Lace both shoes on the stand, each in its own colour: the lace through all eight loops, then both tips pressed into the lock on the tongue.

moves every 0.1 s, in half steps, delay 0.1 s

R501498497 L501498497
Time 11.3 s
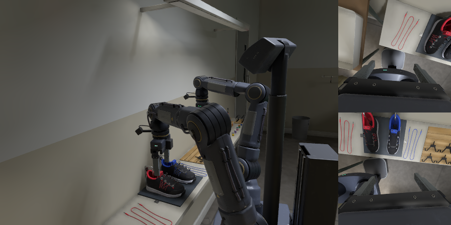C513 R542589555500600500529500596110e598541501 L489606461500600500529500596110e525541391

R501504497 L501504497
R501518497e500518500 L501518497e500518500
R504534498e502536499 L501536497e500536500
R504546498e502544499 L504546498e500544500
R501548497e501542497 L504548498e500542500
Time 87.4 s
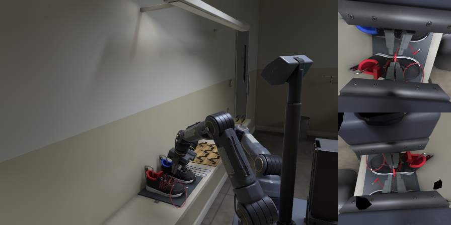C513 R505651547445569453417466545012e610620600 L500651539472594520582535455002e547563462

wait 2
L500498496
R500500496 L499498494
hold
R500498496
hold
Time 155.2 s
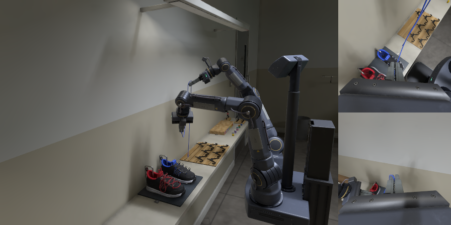C513 R530538600414549512514500599002e632562620 L514597559493585552600503508002e588554493

R562496528498512496500 L524450551518466505500e532494479
R559498536500512496500 L526452550518466505500
R556500539499512494500 L529454551516468506500
R551504543499514494500e541498509 L530458550516466506500
R549506548498514494500 L531460552516466506500
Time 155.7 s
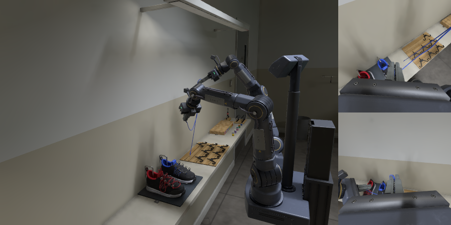C513 R545537608418553521525501597002e645559621 L520584572472576559592504538002e595553487

R545508553498512494500 L531464546515470504500
R539508551500510496500 L529468542515472504500
R532508543500508496500 L526476535512476503500
R523508534498508496500 L521482528510482502500
R514506522499506498500 L514488518505488502500
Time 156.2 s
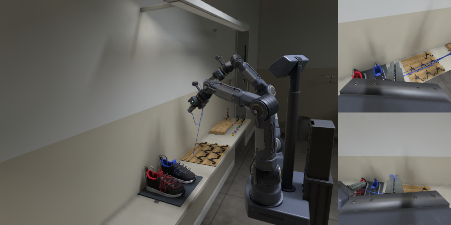C513 R556540621423557529535500594002e657559621 L528575584453566558578501562002e599553487

R510502513 L508492509503492501500
R507500506 L505496502
hold
hold
hold
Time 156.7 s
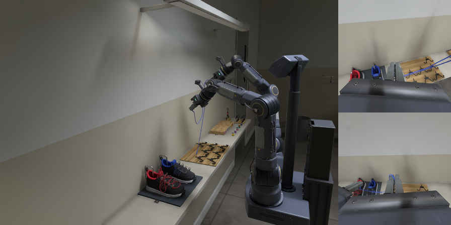C513 R558541625424557531538500593002e660558621 L529573587448564557574500567002e601552489

hold
R503498497
hold
hold
R504498498
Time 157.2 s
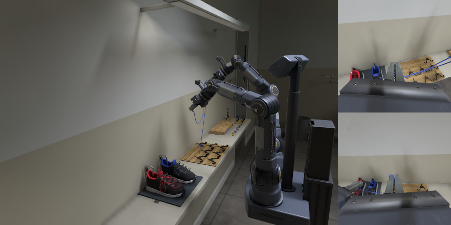C513 R558541625424557531538500593002e660558621 L529573587448564557574500567002e601552489

hold
hold
hold
hold
hold
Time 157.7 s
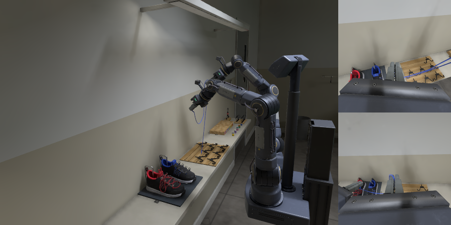C513 R558541625424557531538500593002e661558621 L529573587448564557574500567002e601552489

hold
hold
hold
hold
hold
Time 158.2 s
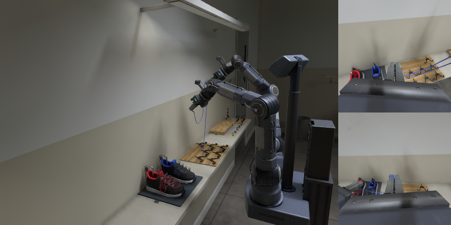C513 R558541625424557531538500593002e661558621 L529573587448564557574500567002e601552489

hold
hold
hold
hold
B500504500
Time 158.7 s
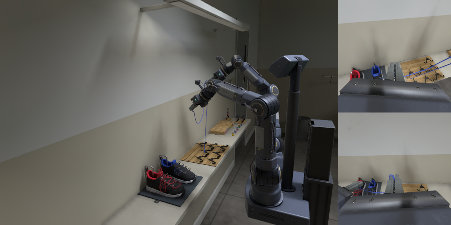C513 R558541625424557531538500593002e661558621 L529573587448564557574500567002e601552489

B500515500
B500531499
B499544499
B499553499
B499556499
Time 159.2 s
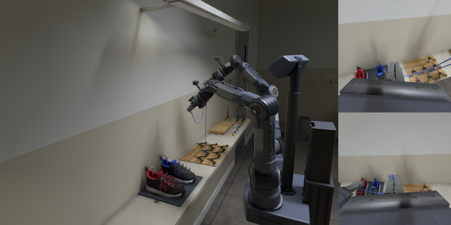C513 R553541615424557531538501593002e655558610 L524573577448564557574500567002e595552478

R502498499 B499552498
B499544498
B500530499
B500516500
L505498507
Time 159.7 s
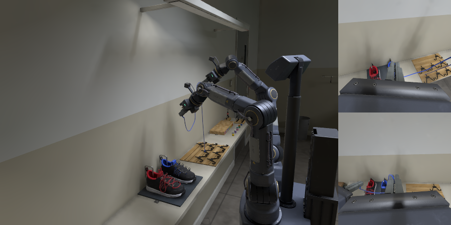C513 R541541592424557532538500592002e644558587 L512573554449564557575500567002e583552456

hold
hold
hold
hold
hold
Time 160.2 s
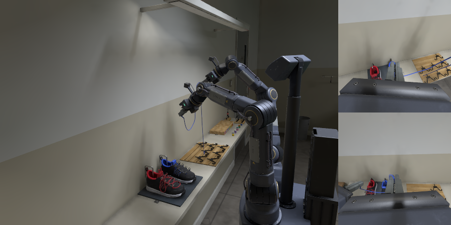C513 R541541592424557531538500592002e643558587 L512573554449564557575500567002e583552456

hold
hold
L504498498
hold
hold
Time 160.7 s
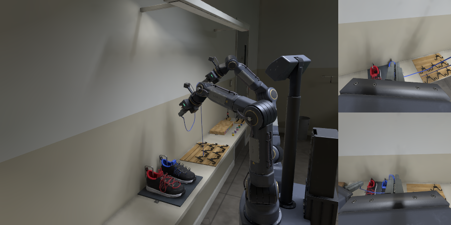C513 R541541592424557531538500592002e643558587 L512573554449564557575500567002e583552455

hold
hold
hold
hold
hold
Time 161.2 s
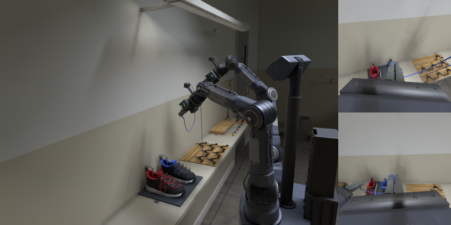C513 R541541592424557531538500592002e643558587 L512573554449564557575500567002e583552455

hold
hold
hold
hold
hold
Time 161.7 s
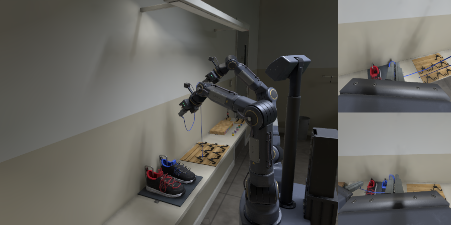C513 R541541592424557531538500592002e643558587 L512573554449564557575500567002e583552455

hold
hold
hold
hold
hold
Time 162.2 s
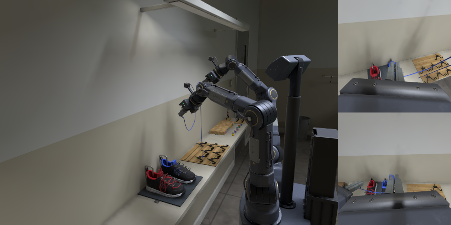C513 R541541592424557531538500592002e643558587 L512573554449564557575500567002e583552455

hold
hold
R502514499499500498500 L502496504500504500500
R499536498498500494500 L500494511498508501500
R494560501496502491500 L500492520497512499500
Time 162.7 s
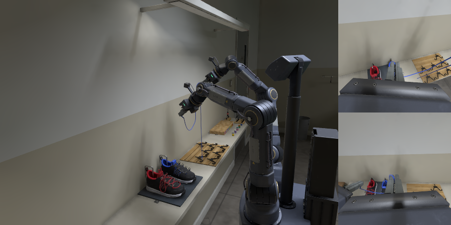C513 R541542592425558531538500592002e644558586 L512573554449564558575500566002e583552456

R490578502495502489500 L500490526497516497500
R483594507494502485500 L497490534495520498500
R479598511491502484500 L497492538496522500500
R473596514492502486500 L496498541497522499500
R470592515494502487500 L495500539497520497500
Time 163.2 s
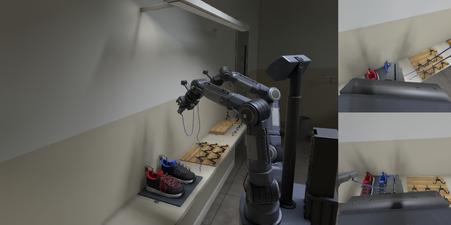C513 R537564594432568529540501592002e647558586 L511571563460567562585502553002e580552466

R467590519494502485500e461518541 L495502539495518498500
R464588522494502487500e454522544 L497508538496518500500
R463590525494502487500 L496512537497518499500
R463590525494500487500 L497516534497518499500
R462586523495500489500 L497518529497516499500
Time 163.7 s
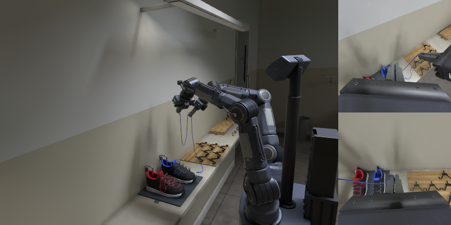C513 R527590600442578526542501591002e636563596 L510573574473571565593502537002e574554478

R463586525495502489500 L499522529497516499500
R464588527495502489500 L499526527497516497500
R465588526496502491500e450538535 L500530526497516497500
R469590524496502491500 L501534523497514499500
R471592523495502489500 L502536521497514499500
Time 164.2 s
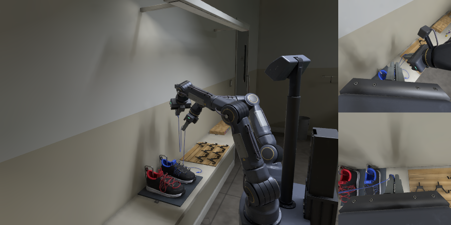C513 R517614607451584523543501590002e623571604 L509580582484573566598501522002e567558486

R475592522495502489500 L503540516497514499500
R478594520496502491500 L503544516497514499500
R484594518496500491500e463544525 L504550514496514500500
R489594516496500491500e465546524 L505552511496514500500
R496598511496502491500e468546522 L506556508497510499500
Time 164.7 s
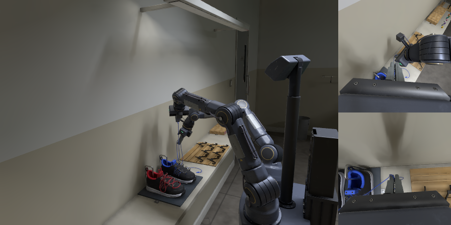C513 R510641614460590519545500590002e611582611 L509592588494576565600501509002e563560490

R501598508496502491500 L509560505499508498500
R506588504497502493500 L508554503
R509574500497500493500 L506548499
R510552498498500494500 L506536498
R508530499499500498518 L506520498
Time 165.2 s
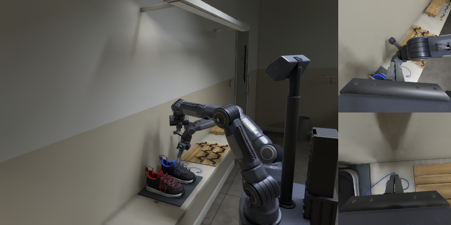C513 R510666616468593516546500589002e604592616 L511608590498576564600500502002e561562491

R506514498 L503508497
L501500497
hold
hold
hold
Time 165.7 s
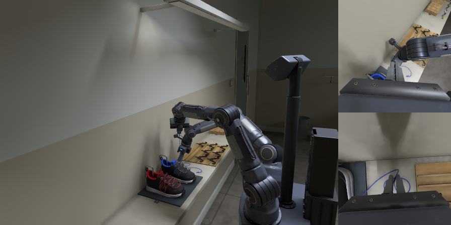C513 R511671616469594516546500589015e604593616 L511611590498576564600500502002e561561490

R502494499498500501493 L502502499
R509478496496502500500 L502514504500496496500
R520458491492502501500 L501530508500490489500
R532438484488502503500e544476505 L500550511499484483500e494512527
R543424479484504503500e554472505 L502564514500478476500
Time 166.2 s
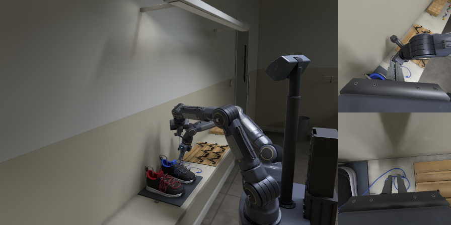C513 R513666615469594513546503588013e607591616 L511614591499577564600496506002e560562492

R551424476480504504500 L506566513501476473500
R552432473480504504500 L508564508500476474500
R552444473481502502500 L510554502500478474500
R549452472479502502500 L511552500500478474500
R547460469480504504500 L514550496501476473500
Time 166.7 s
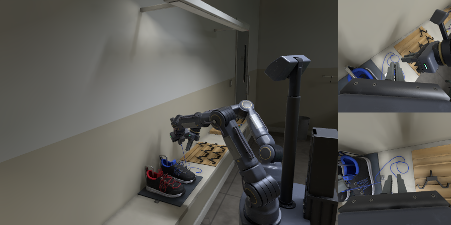C513 R526648610466594498549520585013e624582616 L512632595504577564593473527002e557566498

R545466468480504504500e551486497 L518546492501476473500
R541472465479504502500e545492498 L519540488500476474500
R535480465479504502500e539494499 L518534486500478474500
R531486461480504504500e536496498 L519532483500476474500
R526492460482502503500 L520528480500476474500
